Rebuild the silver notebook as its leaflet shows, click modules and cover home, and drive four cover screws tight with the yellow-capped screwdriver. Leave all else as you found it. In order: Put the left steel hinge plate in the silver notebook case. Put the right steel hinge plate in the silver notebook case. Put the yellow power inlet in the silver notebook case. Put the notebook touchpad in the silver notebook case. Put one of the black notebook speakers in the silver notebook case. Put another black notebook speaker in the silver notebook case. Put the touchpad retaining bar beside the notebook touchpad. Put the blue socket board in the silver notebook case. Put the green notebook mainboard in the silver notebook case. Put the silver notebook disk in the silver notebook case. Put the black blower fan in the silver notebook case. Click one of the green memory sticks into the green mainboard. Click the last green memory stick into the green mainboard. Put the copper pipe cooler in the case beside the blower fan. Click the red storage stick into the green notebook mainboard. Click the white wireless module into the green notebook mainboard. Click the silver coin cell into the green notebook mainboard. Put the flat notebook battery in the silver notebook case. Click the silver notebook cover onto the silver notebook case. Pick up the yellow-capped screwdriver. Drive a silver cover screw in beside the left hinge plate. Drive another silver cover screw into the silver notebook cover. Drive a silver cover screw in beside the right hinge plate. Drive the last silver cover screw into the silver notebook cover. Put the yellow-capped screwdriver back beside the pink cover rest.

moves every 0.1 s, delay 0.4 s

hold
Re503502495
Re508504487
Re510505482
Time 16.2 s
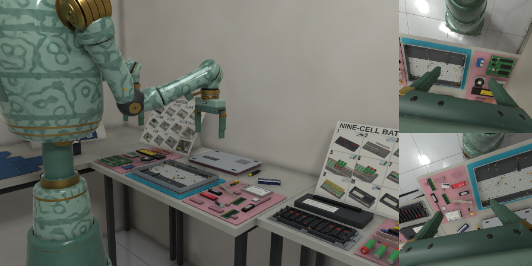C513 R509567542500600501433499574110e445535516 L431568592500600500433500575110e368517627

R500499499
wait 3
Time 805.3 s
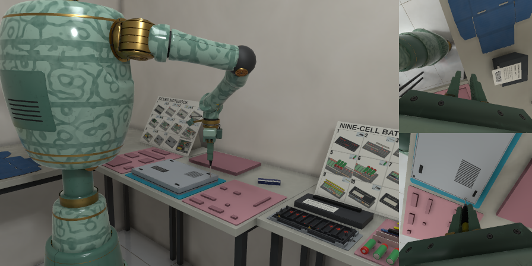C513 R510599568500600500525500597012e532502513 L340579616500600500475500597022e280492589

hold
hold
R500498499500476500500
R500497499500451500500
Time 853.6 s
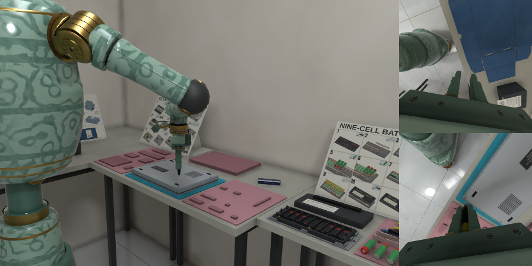C513 R480598539499600500516500599012e495525470 L309579586500600500475500597022e250492559

hold
hold
hold
R500499500500475500500
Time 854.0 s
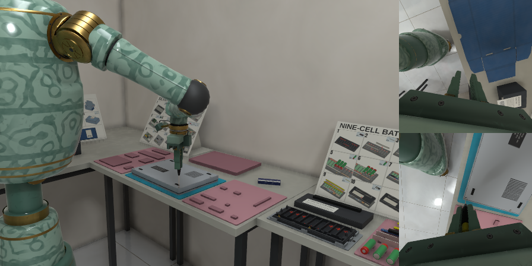C513 R480598539499600500528501596012e495525470 L309579586500600500475500597022e250492559

R500498500500451500500
R500497500500440500500
R500497500499439500500
R500499499499439500500
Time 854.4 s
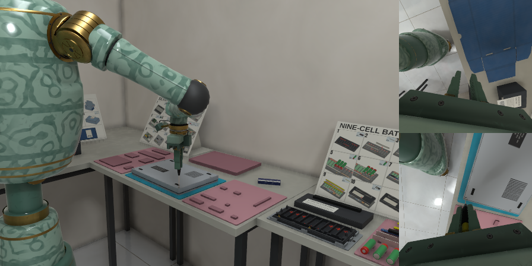C513 R480598539499600500505500600012e495525470 L309579586500600500475500597022e250492559

R500500499499439500500
R500500499499440500500
R500499500499440500500
R500499500499440500500
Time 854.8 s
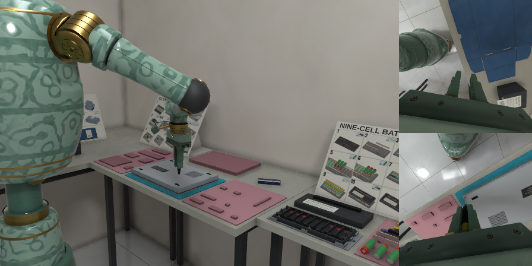C513 R480598539499600499426500567012e495525471 L309579586500600500475500597022e250492559

R500499500499439500500
R500500500500440499500
R500500500500443499500
R500500499500464500500
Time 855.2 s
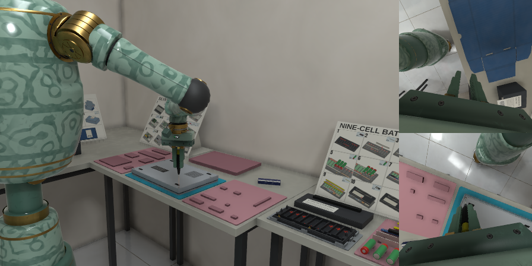C513 R480597539500600498401500485012e495524471 L309579586500600500475500597022e250492559

R500499499500486500500
hold
hold
R500500500500500500500
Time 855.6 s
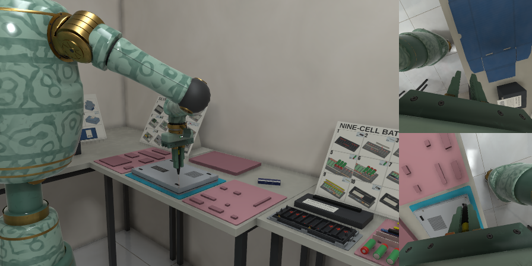C513 R480598539502600499431501428012e496524471 L309579586500600500475500597022e250492559

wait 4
R500500500500475500500
R500500500499450500500
R500500500499440500500
R500500500500440500500
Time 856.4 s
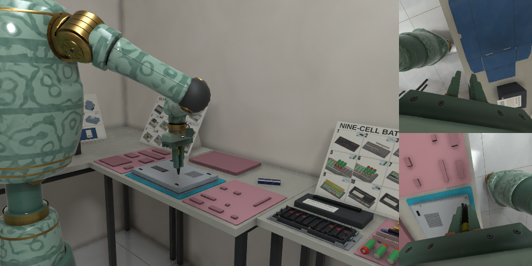C513 R480598539502600499434501425012e496524471 L309579586500600500475500597022e250492559

R501500500500440500500
R501500499500439500500
R501500500500439500500
R500500500499439500500
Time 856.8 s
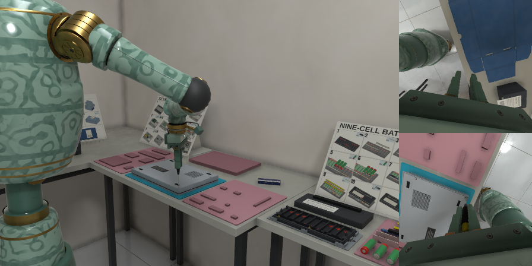C513 R480598539502600501503501400012e496524471 L309579586500600500475500597022e250492559

R500500500499439500500
R500500500499440500500
R500501500500440500500
R499501500500447500500
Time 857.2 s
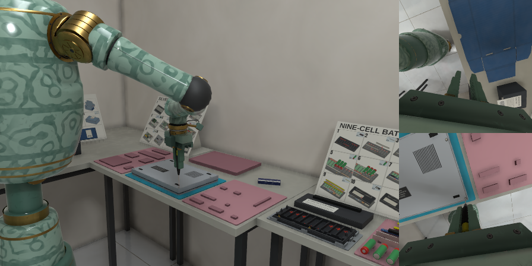C513 R481598539500600502580501440012e496523470 L309579586500600500475500597022e250492559

R499500500500488500500
R500500500500533500500
R500500500500556500500
R500500499501560499500
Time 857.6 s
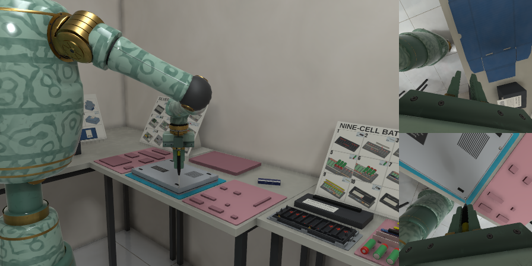C513 R481598539499600501598501520012e496523470 L309579586500600500475500597022e250492559

R500500499501561499500
R500500499501561500500
R500500499501561501500
R500500499501561500500
